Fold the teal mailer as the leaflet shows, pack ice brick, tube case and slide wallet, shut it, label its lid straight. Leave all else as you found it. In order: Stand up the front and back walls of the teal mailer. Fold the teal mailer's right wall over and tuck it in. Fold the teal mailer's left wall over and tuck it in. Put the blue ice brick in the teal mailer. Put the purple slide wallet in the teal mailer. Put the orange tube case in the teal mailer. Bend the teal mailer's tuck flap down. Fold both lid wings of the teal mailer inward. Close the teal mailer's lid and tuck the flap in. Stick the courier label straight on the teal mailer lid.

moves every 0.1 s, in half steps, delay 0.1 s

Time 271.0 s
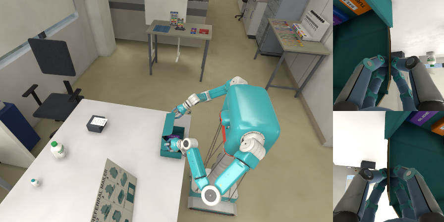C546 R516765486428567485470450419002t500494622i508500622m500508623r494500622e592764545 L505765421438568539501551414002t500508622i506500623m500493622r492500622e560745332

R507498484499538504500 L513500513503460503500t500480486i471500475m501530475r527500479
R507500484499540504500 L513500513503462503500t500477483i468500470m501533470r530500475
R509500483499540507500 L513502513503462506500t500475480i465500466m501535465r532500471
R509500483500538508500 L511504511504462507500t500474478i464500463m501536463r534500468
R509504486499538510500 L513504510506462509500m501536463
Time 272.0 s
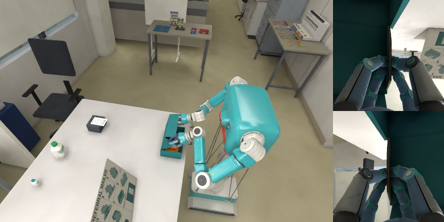C546 R520768478421553531439437452002t500494622i508500622m500509623r494500622e590771520 L511768427416554500541564435002t500508622i506500622m500493622r492500622e560762358

R525526500511496534500 L523528489501504533500
R524528504514490531500 L521530487498512533500e524504456
R520526506515484527500 L517530486494516531500e519494451
R518524507517480523500m499462462 L514528486491518528500e514490452
R514520506515482518500 L510522487490518521500m501536462r533499469
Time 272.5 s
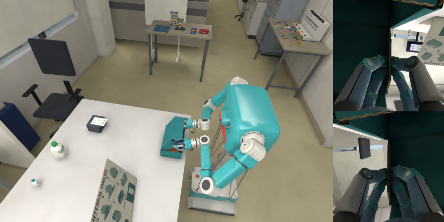C546 R526774477407525528463427443001t500494622i508500622m500508623r494500622e598774529 L517774425404526506516574435002t500508622i506500622m500493622r492500622e567765349

R510514504513486513500 L507518490491514514500m501536462r533499469
R506506500508492506500 L506510494496508507500m501537462r533499469
L503506497497502503500i464499463m501536462r533499469
Lt501475480i464499463m501537462r533499469
Lt501475480i464499463m501537462r533499469
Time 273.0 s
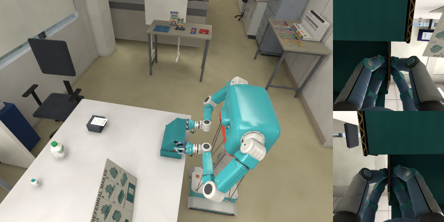C546 R528777478403513520477429433001t500494622i508500622m500508623r494500622e601773537 L519777424402514515499572431002t500508622i506500622m500493622r492500622e569763343

Rt500520484i471500477m499469473r530500475 Li464499463m501537461r533499469
Rt500507496i489500494m499488493r512500494 Li464499463m501537461r533499469
R500498497503498500500t500499500i501500500m500501500r499500500 Lt501475480i464499463m501537462r533499470
Rt500498500i502500500m500502500r498500500 Lt501475480i464499463m502536462r533499470
R503498500503496500500t500497500i503500500m500503500r497500500 Lt501475480i464499463m502536462r533499470
R511496500503492500500t500497499i504500499m500504499r496500499 Lt501475480i464499463m502536462r533499470
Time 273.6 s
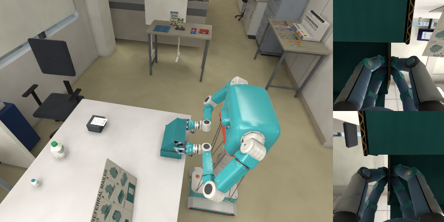C546 R528777478403513519477430432006t500491623i510500623m500510623r491500623e601773537 L519777424402514515499572431002t500508622i506500622m500493622r492500622e569763343

R523496497501486499500t500487500i513500500m500513500r486500500 Lt501475480i464499463m502536462r533499470
R541494496500478500500t500476499i520500500m500520500r476500498e513488544 Lt501475480i464499463m502537462r533499470
R555494496500470500500t500468498i526500500m500525500r466500497e518482558 Lt501475480i464499463m502537462r533499470
R552494499500466500500t500470499i528500500m500527500r468500498e518476567 Lt501475480i464499463m502537462r533499470
R544496502500464500500t500478500i525500500m500525500r476500500e517468568 Lt501475480i464499463m502537462r533499470
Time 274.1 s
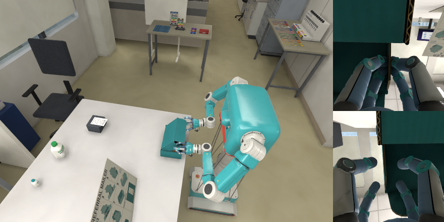C546 R538776477401513500491431428056t500462622i532500623m500532623r464500622e604771546 L519777424402514515499572430002t500508622i506500622m500493622r492500622e569763343

R530496513500466500500t500489501r488500501e514456574 Lt501475480i464499463m502537462r533499470
R520496531501470499500r495500502e512444578 Lt501475480i464499463m502537462r533499470
R508492559501482490500t500500501r499500501e514434582 Lt501475480i464499463m502537461r533499470
R497486579500496480500e512424578 Lt501475480i464499463m502537461r533499470
R481480578500504472500e497418562 Lt501475480i464499463m502537461r533499470
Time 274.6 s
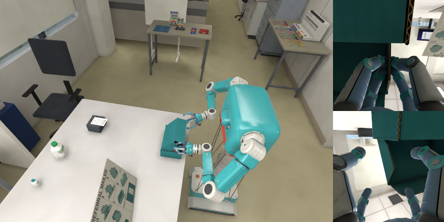C546 R543776483404517476506431428092t500447623i552500623m500552623r447500623e608758566 L519777424402514515499572430002t500508622i506500622m500493622r492500622e569763343

R470476564502508465500e477418545 Lt501475480i464499463m502537461r533499470
R460476542503508463500e457426525 Lt501475480i464499463m502537461r533499470
R455474525502508462500e443430511 Lt501475480i464499462m502537461r533499470
R452474517502508462500 Lt501475480i464499462m502537461r533499470
R453474515503508460500 Lt501475480i464499462m502537461r533499470
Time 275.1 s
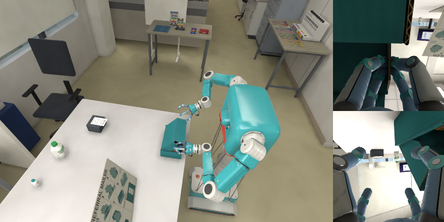C546 R534770499414548482478434428092t500447623i553500623m500552623r447500623e600737577 L519777424402514515499572430002t500508622i506500622m500493622r492500622e569763343

R453474515503508460500 L500500500t501475481i464499463m502537461r533499471
R458474514503508460500 Lt501475481i464499463m502537461r533499471
R469470503500508460500 Lt501475481i464499463m502537461r533499471
R483462491500508460500 Lt501475481i464499463m502537461r533499471
R493458482503508460500 Lt501475481i464499463m502537461r532499471
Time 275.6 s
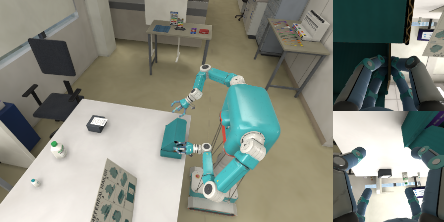C546 R523764501436576489452449429092t500447623i553500623m500552623r447500623e586720574 L519777424402514515499572430002t500508622i506500622m500493622r492500622e569763343

R499456479503508460500 Lt501475481i464499463m502537461r532499471
R502456476502508462500 Lt501475480i464499462m502537460r532499471
R502456473502508462500 Lt501475480i464499462m502537460r532498471
R502464459500508460500 Lt501475480i464499462m502537460r532498471
R499474442500508460500 Lt501475480i464499462m502537460r532498471
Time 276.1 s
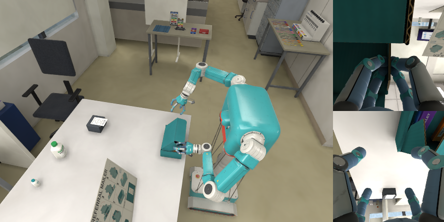C546 R523753495466594495432471433092t500447623i553500623m500552623r447500623e574708564 L519777424402514515499572430002t500508622i506500622m500493622r492500622e569763343

R499484422502508462500 Lt501475480i464499462m502537460r532498471
R500492409503508463500 Lt501475480i464499462m502537460r532498471
R499498402503508463500e450492389 Lt501475480i464499462m502537460r532498471
R496502400503508466500 Lt501475481i464499462m502537460r532498472
R493508397502506470500 Lt501475481i464499462m502537460r532498472
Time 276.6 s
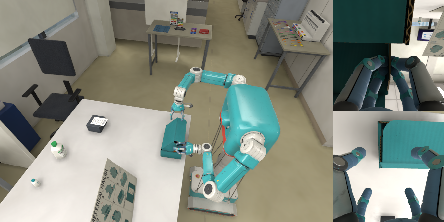C546 R523751473500600498421499438092t500447623i553500623m500552623r447500623e559705540 L519777424402514515499572430002t500508622i506500622m500493622r492500622e569763343

R492514398500506475500 Lt501475481i464499462m502537460r532498472
R490514411500504480500 Lt501475481i464499462m502537460r532498472
R493512431500504486500 Lt501475481i464499462m502537460r532498472
R497504463 Lt501475481i464499462m502537460r532498472
R500500489 Lt501475481i464499462m502537460r532498472
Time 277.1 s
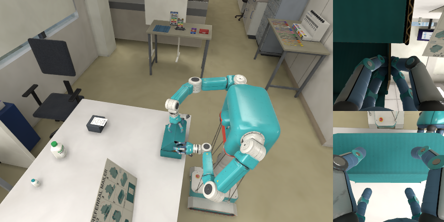C546 R522755450520598498420515442092t500447623i553500623m500552623r447500623e554706510 L519777424402514515499572430002t500508622i506500622m500493622r492500622e569763343

Lt501475481i464499462m502537460r532498472
R500498500500500500500 Lt501476481i464499462m502537459r532498472
Lt501476481i464499462m502537459r532498472
Lt501476481i464499462m502537459r532498472
R501498501 Lt501481487i470499474m502531472r526498481
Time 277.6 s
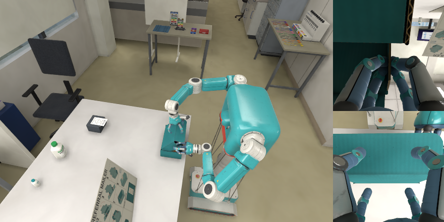C546 R521755449520598498420515442092t500447623i553500623m500552623r447500623e554706508 L519777424402514515499572430002t500508622i506500622m500493622r492500622e569763343

R500508503500498497500 Lt500493496i488499493m501513492r510499495
R499518504499498496500 Lt500501500i501500500m500499500r499500500
R500522503499498496500 Lt500502500i502500500m500498500r498500500
R501520501 L501500501497502500500t500503500i503500500m500497500r497500500
R503512500500500497500 L504500501496504499500t500504500i504500500m500496500r496500500
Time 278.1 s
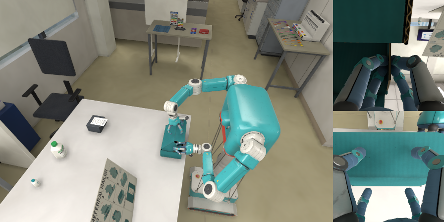C546 R521759450523597498421517441092t500447623i553500623m500552623r447500623e554708508 L519777424402514515500572430006t500511623i508500623m500491623r490500623e569763343

L510498501497506500500t500513500i516500500m500485500r487500500
L525496497499514501500t500524499i524500500m500478500r476500499
L542494492499522501500t500530499i528500500m500473500r470500499
L554492486500530500500t500527500i528500500m500472500r471500500
L555492485500534500500t500524500i528500500m500471500r473500500e510458436
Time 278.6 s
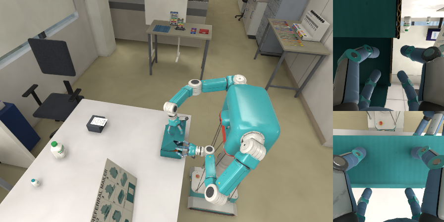C546 R521760450524597498421518441092t500447623i553500623m500552623r447500623e555710507 L525777423405514527490570429058t500539622i533500623m500468623r464500622e570761338

L543494483500536500500t500524501i529500500m500471500r474500501
L524496482499536499500t500517500
L507494462497528497500m500488499
R503500500500500503500 L490490439496520496500
R506502500501500504500 L471484428489514486500m500498500e503390435
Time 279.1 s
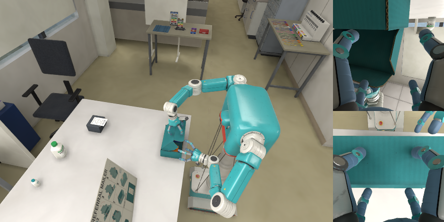C546 R521760450524597498421518441092t500447623i553500623m500552623r447500623e555710507 L533776418416516552472570434116t500566623i564500624m500436623r435500624e573747321

R508504500501500507500 L454480428480508480500e492376449
R508504500501500507500 L446476449476506476500
R508504500i499500501 L445474476473506473500
R507502499500500503500 L445470493473508473500
L443470497473508473500
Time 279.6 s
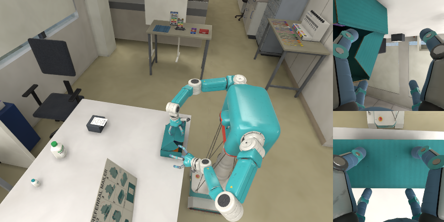C546 R523761450519598498420514441093t500447623i553500623m500553623r447500623e554710510 L519772403428543554478561424119t500567623i565500623m500434623r435500624e570717310

L443472500473506470500
L445476501473506470500
L449484508475508472500e447410558
L455494514475508472500e445416572
Ri500500499 L457500520473506473500
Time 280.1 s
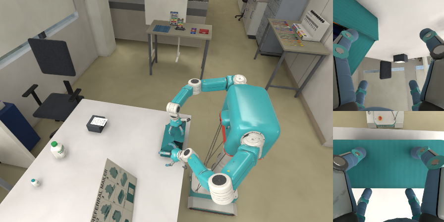C546 R523761450518598498420514441093t500447623i553500624m500553623r447500623e554710510 L505767404447571545486545412119t500567623i565500623m500434623r435500624e558694319

L459504521473506473500
L457506520473506473500e453442597
Rm500499501 L457506520473506473500e460478582
L462508521473508473500e461510572
R501498499 L466510525473508473500
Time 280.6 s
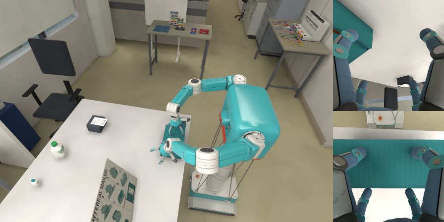C546 R523761450518598498420513441093t500447623i553500623m500554623r447500623e555710510 L493770409469591527489525404119t500567623i565500623m500434623r435500624e545679343

Rm500498500 L473514532473508473500
Ri500500501 L483522540475508472500
L489526540476508473500
L491532537477506477500
L498546527483504486500
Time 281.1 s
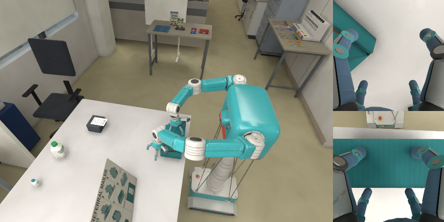C546 R523761450518598498420514441092t500447623i553500623m500553623r447500623e554710510 L488776418495600506485505401119t500567623i565500623m500434623r435500624e535688364

L504560516492502494500
Ri499500500 L508566503e494546523
L510566499500500500500e497538517
L511548500
L511526500
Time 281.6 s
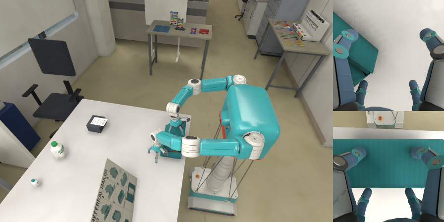C546 R523761450518598498420514441092t500447623i553500623m500553623r447500623e554710510 L490793421501600500484500401119t500567623i565500623m500434623r435500624e533701375

L508510497
L504500499
hold
hold
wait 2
R503506500503500508500i499500499
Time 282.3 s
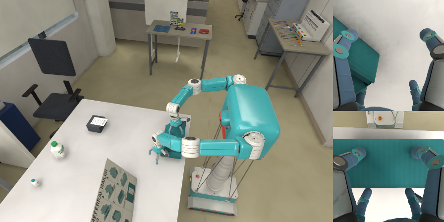C546 R523761450518598498420514441092t500447623i553500623m500553623r447500623e554710510 L491796421501600500484500401119t500567623i565500623m500434623r435500624e533703376

R506514500504500516500m500499500
R506522500504500524500
R504532499506500528500m500499500e501500521
R500540500506500528500e501504516
R496542501504500524500i499500501
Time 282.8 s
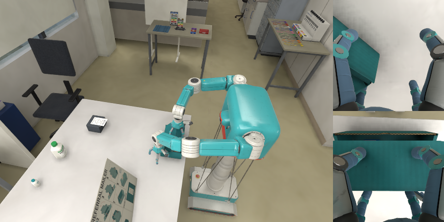C546 R523767450500600501419500441092t500447623i553500622m500553623r447500623e555711514 L491795421501600500484500401119t500567623i565500623m500434623r435500624e533703376

R492538503503500514500
R490530504
R493516501500500503500i498500501
R496506501
hold
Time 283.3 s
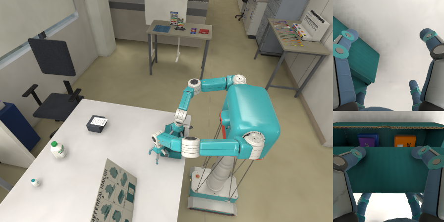C546 R521774450490600502420494441093t500447623i553500623m500552623r447500623e555714514 L491795421500600500484500401119t500567623i565500623m500434623r435500624e533703376

Rm500501500
R500502500501500501500m500501500
R504510499503500508500
R510520496503500514500
R518530496501500516500i498500500m500499500
R523536494501498513500
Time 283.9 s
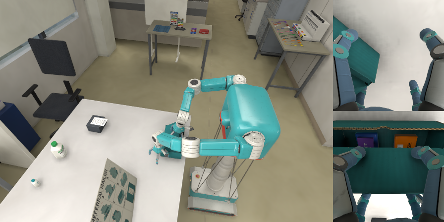C546 R522776450485599504420490441094t500446623i553500623m500554623r447500623e555714515 L491795421500600500484500401119t500567623i565500623m500434623r435500624e533703376

R525536494501500499500t500502500
R523532494499500484500
R518528496497498475500i497500500m500496501
R514526497496498470500r503500501
R508524497496500473500t500503500m500493502r505500501
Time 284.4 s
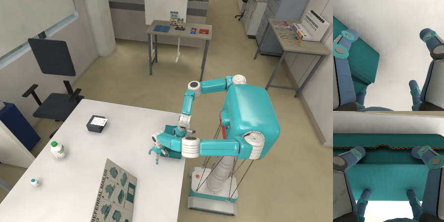C546 R527784449490599503420493441098t500446623i554500623m500557622r444500622e556719515 L491795421500600500484500401119t500567623i565500623m500434623r435500624e533703376

R506520497497500477500t500504500i495500500m500491501r508500501
Rt500507500i490500500m500487501r512500501
R507506499499498493500m500488501
Rt500497500i503500500m500500501r499500500
R504504501i507500500m500503500
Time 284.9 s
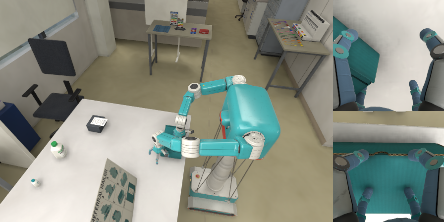C546 R528787448501600500420501440084t500452623i547500623m500549623r450500623e557722513 L491795421500600500484500401119t500567623i565500623m500434623r435500624e533703376

Rt500499500i496500500m500496500r504500500 L500498500t500494501i496500500m500504500r503500500
R503498500t500511500i489500500m500488500r512500500 L493492499t500486501i489500500m500512500r511500500
R503486500t500513500 L487482499t500487500i489500500
R503466503503500497500t500511500i503500500m500488500r512500500 L483462497i489500500m500511500r510500500
R500448506503498497500t500511500m500488500r512500500 L487442496500498500500t500496500i489500500m500511500r510500500
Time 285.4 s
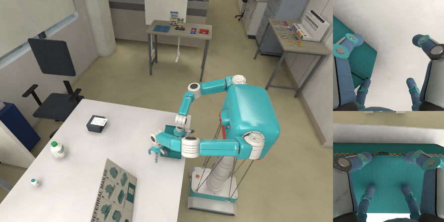C546 R528786448502600501420502440072t500457623i542500623m500542623r457500623e556722513 L489794421501600500484500401099t500555624i557500623m500443623r443500624e533703376

R499444513506490497500t500512500m500488500r512500500 L506430489500492500500t500497500i489500500m500512500r511500500
R497452523511484497500t500512500m500488500r512500500 L528428480500486500500t500496500i489500500m500512500r511500500
R494468531518478496500t500504499i489500499m500494498r506500498 L552436468500478500500t500494500i488500500m500512500r511500500e514424446
R493484538521472493500t500513495i471500494m500480492r520500492 L569450456500470500500t500492500i488500500m500512500r512500500e520424441
R491492542523468492500t500503500i495500500m500498500r503500500 L579460452500464500500t500492500i488500500m500512500r512500500e526432438
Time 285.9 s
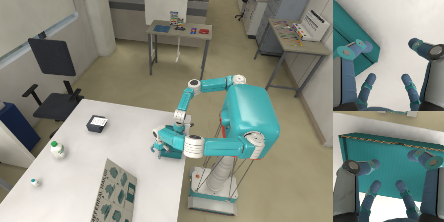C546 R527775455505599512429512431040t500473623i543500623m500526622r474500622e555715513 L495777415500600500497500400073t500547623i540500624m500461623r459500624e535689367

R490492544524468493500i495500501 L584464451500464497500t500490500i489500500m500511500r513500500e530440439
R491492542523470494500i494500502 L585464449500464497500t500488500i494500500m500506500r506500500e536442442
R493492544523470494500t500507497i484500496m500489496r511500496 L585462449500462497500t500488500i495500500m500504500r506500500e540444444
R493492544524470493500t500499500i498500500m500501500r499500500 L585462449500462500500t500497499i494500498m500506498r506500498e544448442
R491492542524470493500t500499501i498500501m500501501r498500501 L584464451500464500500t500489496i480500492m500520492r521500492e547454445
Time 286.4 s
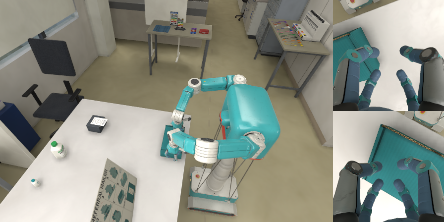C546 R524773467505594534453532418026t500480621i525500621m500519621r481500621e554711512 L516767402500600500531500405045t500531623i528500624m500472623r472500624e544672351

R493492541523468494500t500496502i500500502m500507502r493500502 L582466452500464497500t500497499i497500499m500503499r504500499e547472437
R493492544523468494500t500498501e499472499 L577468455500466497500t500488497i488500495m500512495r513500495e548488430
R493494544523470494500e497462494 L560472463499474499500t500500502i510500504m500490504r490500503
R493494541524470493500 L544480473499482499500r491500503
R493492544523470492500 L524488487500490500500t500504502
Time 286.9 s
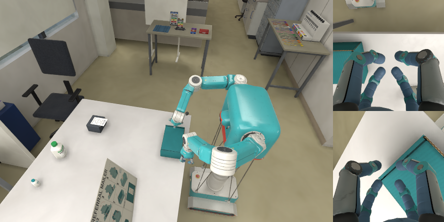C546 R521771479498584554480553417035t500476623i525500623m500524623r476500623e554704511 L535759390500600500557500418029t500523622i519500621m500481621r481500621e556664335

R493494544521470493500e499480504 L508496497500496500500
R493492544523470494500e501466501
R493492544523468494500e500474503
R494494542524468493500e501482507 L501498499
R493492544523470494500e500488508
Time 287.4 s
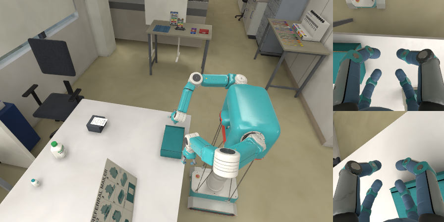C546 R518770491485572568507570428036t500476623i524500623m500525623r476500623e554698512 L536759389500600500559500420039t500526623i526500623m500474623r474500623e559664333

R493492544523470494500
R493494544523470492500
R493494544523470492500
R494494545523470494500
R496492544523468494500
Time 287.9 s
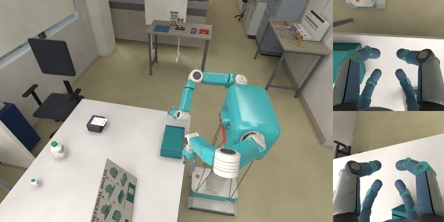C546 R516768503469558575529581450036t500476623i524500623m500525623r475500623e555694516 L536758389500600500559500419039t500526623i526500623m500474623r474500623e559664332

R493492544523468494500
R493494544523470494500
R494494545524470493500
R494492545523470492500
R494492545521470493500
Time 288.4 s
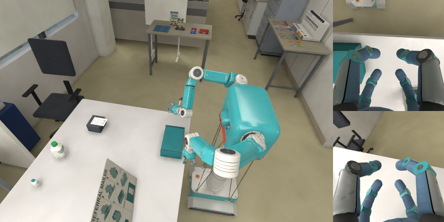C546 R513767514451545575544587476036t500476623i524500623m500525623r475500623e556690521 L536758389500600500559500419039t500526623i526500623m500474623r474500623e559664332

R494494545523470494500
R494494545523470494500
R494492545523470494500e507492533
R494492545524468493500e511502554
R494494545523468492500e515506564
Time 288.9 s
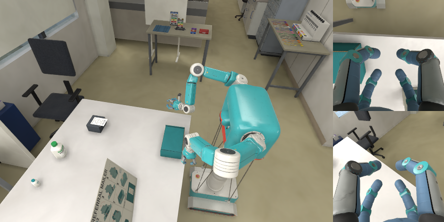C546 R511765527432533565552585512036t500476623i524500623m500525623r475500623e557686528 L536758389500600500559500419039t500526623i526500623m500474623r474500623e559664332

R493496547521470493500e518510564
R494494545523470494500e522508568
R494492545523470494500e527506567
R494492545523470494500e531500565
R493494544521472493500e531498557
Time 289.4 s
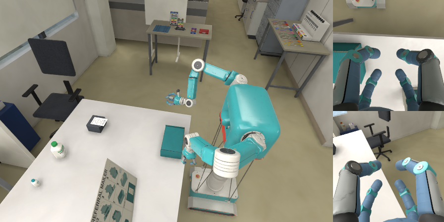C546 R508764539417526550549576543036t500476623i524500623m500525623r475500623e563687545 L536759389500600500559500419039t500526623i526500623m500474623r474500623e559664333

R494494534517476494500e527496544
R497494523511482497500e521498533
R500496511
R501496504503498500500
hold
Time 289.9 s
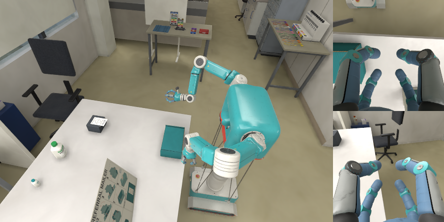C546 R507764545411524539544568559036t500476623i524500623m500525623r475500623e569687556 L536758389500600500559500419039t500526623i526500623m500474623r474500623e559664333

hold
hold
hold
B501500505
B503500513
B504500524
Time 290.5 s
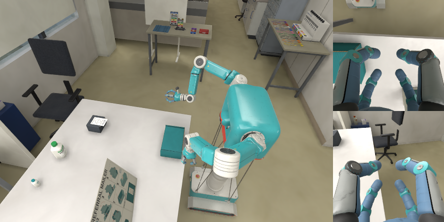C546 R507764545411523539543568559036t500476623i524500623m500525623r475500623e568687555 L536758389500600500559500420039t500526623i526500623m500474623r474500623e559664332

B506501533
R501496499 B508502541
R497498497 L501498499 B510504547
B511505554
L500498497 B512506559
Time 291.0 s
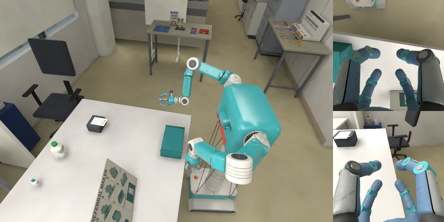C546 R491764529406523527535568565036t500476623i524500623m500525623r475500623e550687548 L541758378500600500570500428039t500526623i526500623m500474623r474500623e570664325

B513508559
B515511560
B516513562
R500498497 B517515563
B518517561
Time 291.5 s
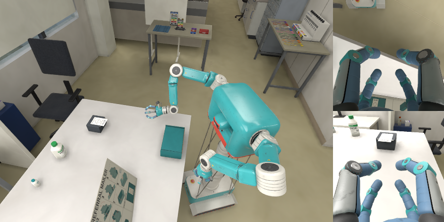C546 R464764489403523499516568572036t500476623i524500623m500525623r475500623e517687524 L555758358500600500587500450039t500526623i526500623m500474623r474500623e598664316

B519520559
B519522559
B519524559
L501498499 B519526556
B518528550
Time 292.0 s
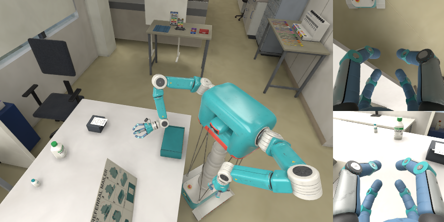C546 R448764440407523471494568573036t500476623i524500623m500525623r475500623e488687489 L574758342500600501598500478039t500526623i526500623m500474623r474500623e627664314

B516530545
B514532540
B513534532
B511536524
B509538517
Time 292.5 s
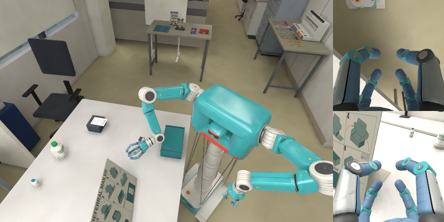C546 R445764398417523450477568570036t500476623i524500623m500525623r475500623e472687455 L590758332500600501600500502039t500526623i526500623m500474623r474500623e649664318

R500498503 L500498500 B506539508
B504540499
B501541491
L501496504
hold
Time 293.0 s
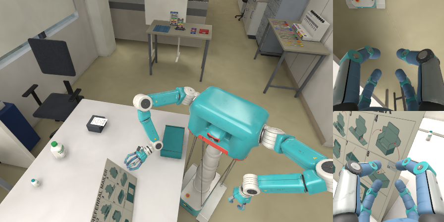C546 R445764384421523444472568568036t500476623i524500623m500525623r475500623e468687443 L594759329500600501600500509039t500526623i526500623m500474623r474500623e655664319

hold
hold
hold
hold
hold
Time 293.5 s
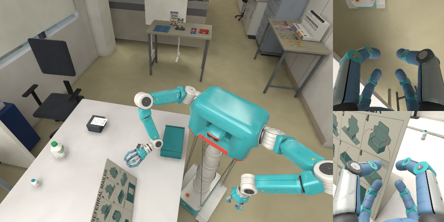C546 R444764387420523445473568568036t500476623i524500623m500525623r475500623e469687445 L592758329500600501600500507039t500526623i526500623m500474623r474500623e652664318

hold
hold
hold
R491502517500504500500e490512518 B500500500
R483506537500508500500e480522540
